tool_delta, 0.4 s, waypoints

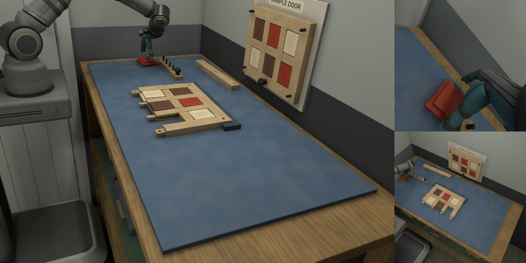R -187 427 1390, -3 100 5, -47 -6 88, 81, tips 13 -17 100, 17 92 103, 3 95 102. Base. Camera 482, 3 49 87, 100 -6 0

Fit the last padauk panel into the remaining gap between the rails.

R500499501500500500500t500500500i500503498m500500499 B500500500
